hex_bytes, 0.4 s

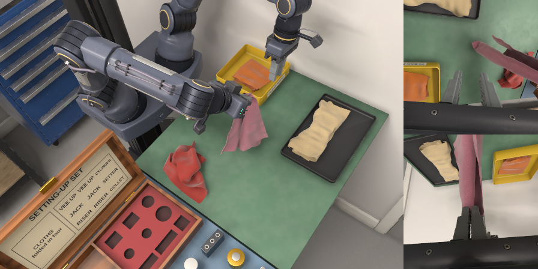R 38 770 618, 52 69 51, -71 1 71, 2. L 135 820 747, -16 97 -19, -59 -25 -77, 26. Camera 1091, -9 83 55, 99 10 0

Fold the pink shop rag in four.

8058027D67DE8447F7FFF8017FB7FF7EC7F4781C2B
